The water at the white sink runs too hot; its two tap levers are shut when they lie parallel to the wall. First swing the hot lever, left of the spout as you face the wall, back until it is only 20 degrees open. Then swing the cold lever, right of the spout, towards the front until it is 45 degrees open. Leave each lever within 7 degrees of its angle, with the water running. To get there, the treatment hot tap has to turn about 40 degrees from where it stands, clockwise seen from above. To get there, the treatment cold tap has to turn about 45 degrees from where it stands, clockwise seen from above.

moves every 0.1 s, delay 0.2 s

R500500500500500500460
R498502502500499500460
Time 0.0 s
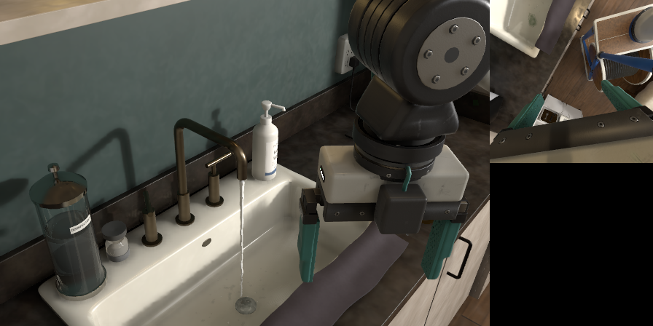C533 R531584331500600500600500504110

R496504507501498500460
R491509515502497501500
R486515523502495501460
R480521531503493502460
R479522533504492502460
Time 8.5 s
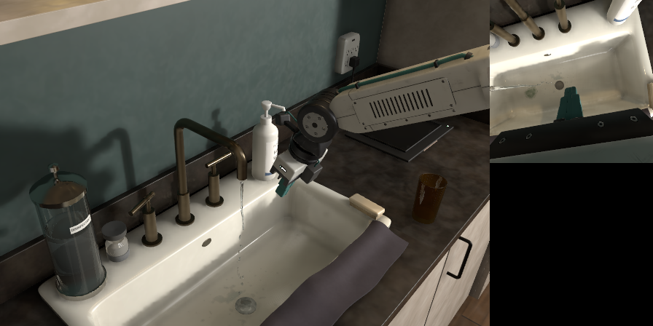C533 R521649455473593525568500573000

R478497547
R472497544
R468497542
R465498539
R464498538
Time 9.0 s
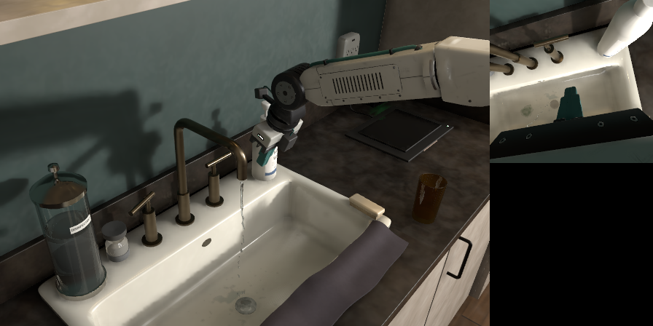C533 R509648482473593525568500573000

R464498537
R464500536
R470506530
R478513522
R487516513
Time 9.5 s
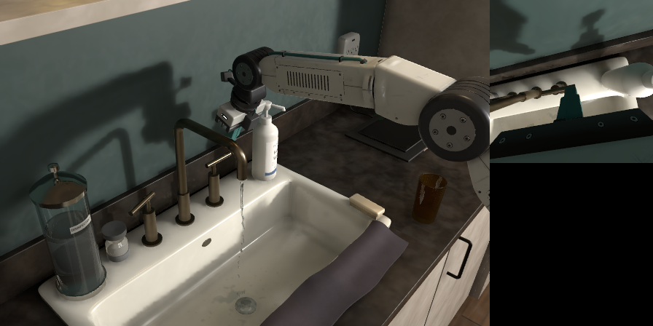C533 R489647502473593525568500573000

R494517506
R498513502
R499511501
R500506500
hold
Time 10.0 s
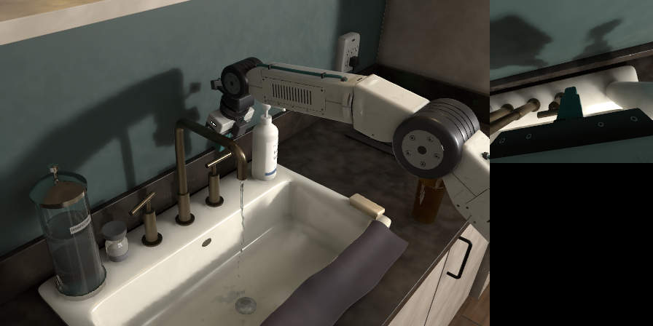C533 R484656507473593526568499573000

hold
hold
R500500500
hold
R503501497
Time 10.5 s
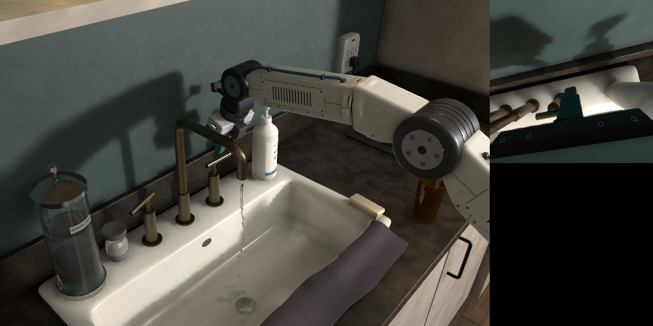C533 R484657507473593526568499573000

R506501494
R508500492
R508500492
R508500491
R509500489
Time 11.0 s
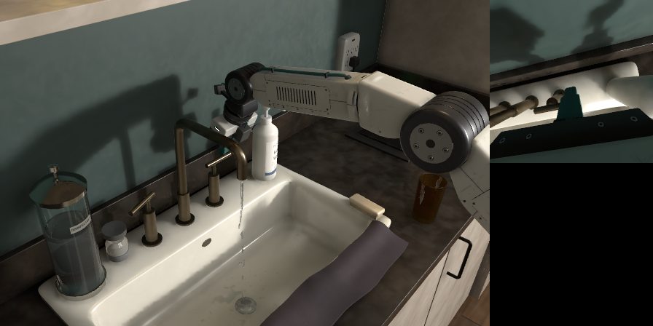C533 R487657505473593526568499573000

R509500487
R507500486
R505500487
R503500488
R502500491
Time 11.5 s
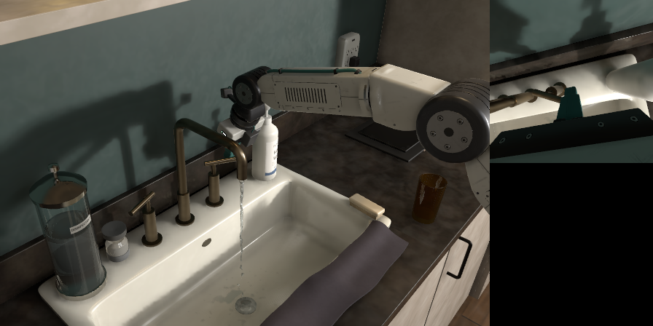C533 R491657500473592527568499573000

R501500494499499500500
hold
hold
hold
hold
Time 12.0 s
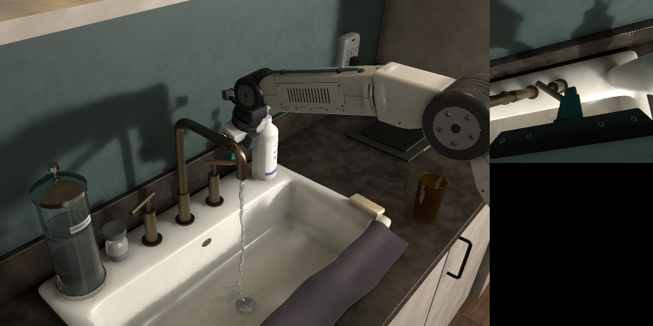C533 R491657497472592526568499573000

R500495500
R500489502499500500540
R500476502500500500540
R502468500500500500540
R511466491500500500540
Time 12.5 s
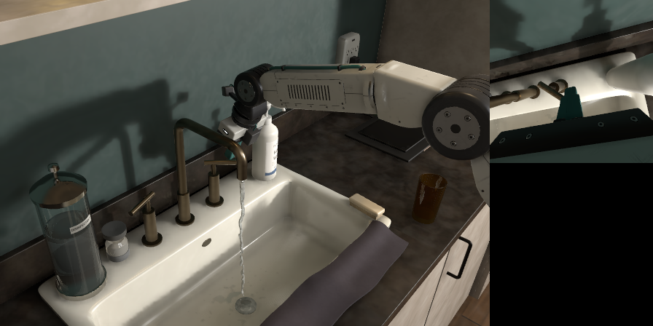C533 R491654498472593526568500573000

R521470482500500500540
R530476474500500500540
R536483468499500499540
R539486466500500499540
R538488466500500500530
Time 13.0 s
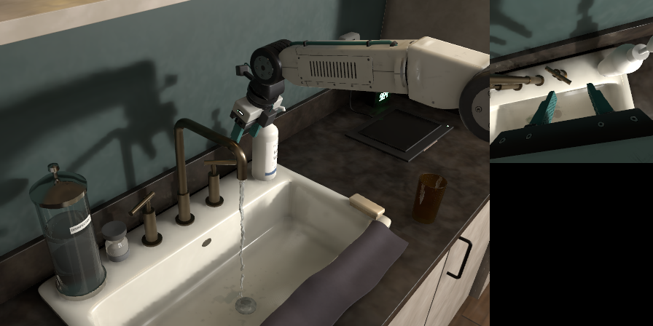C533 R502638489472592526568500573073

R535490469
R529492474
R520495482
R512496489
R506499495
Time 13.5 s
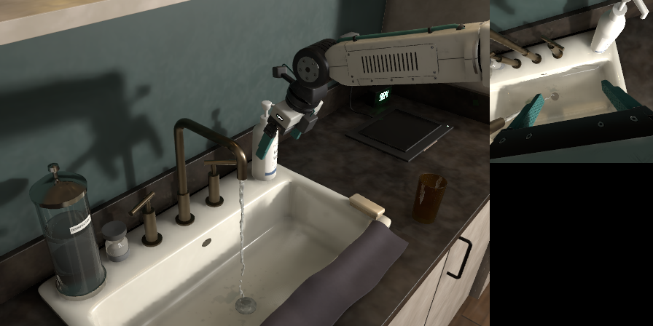C533 R520633473472592526568500573110

hold
hold
hold
hold
hold
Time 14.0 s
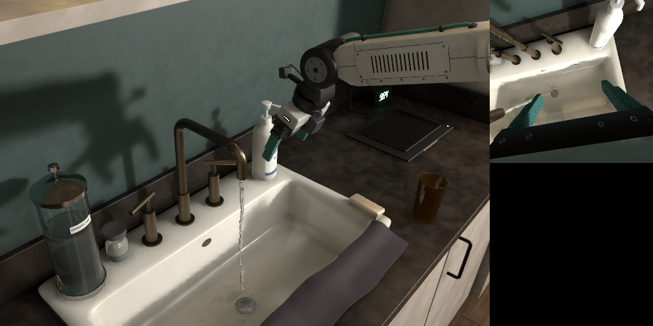C533 R522632471473593526568500573110

hold
hold
hold
hold
hold
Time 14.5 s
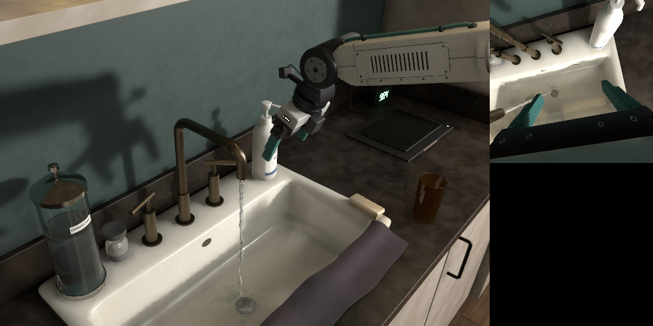C533 R522632471473593526568500573110

hold
hold
hold
hold
hold
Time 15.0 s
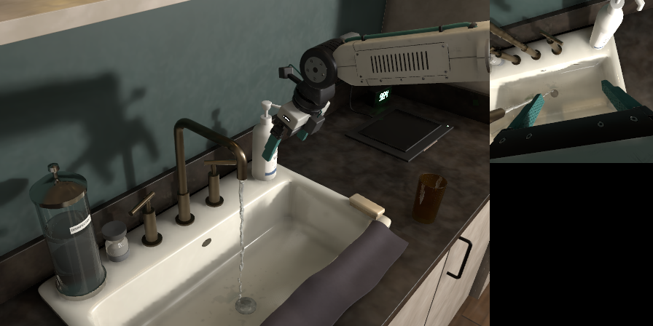C533 R522632471473593526568500573110

hold
hold
hold
hold
hold
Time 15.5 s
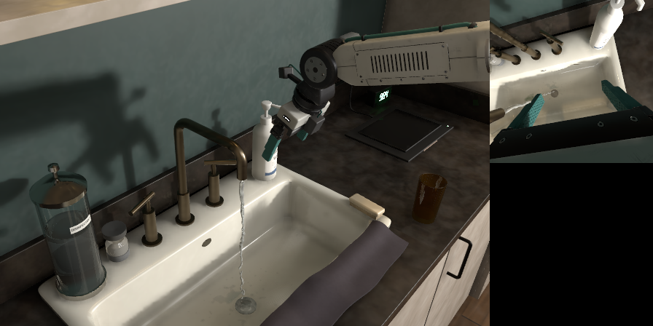C533 R522632471473593526568500573110

done
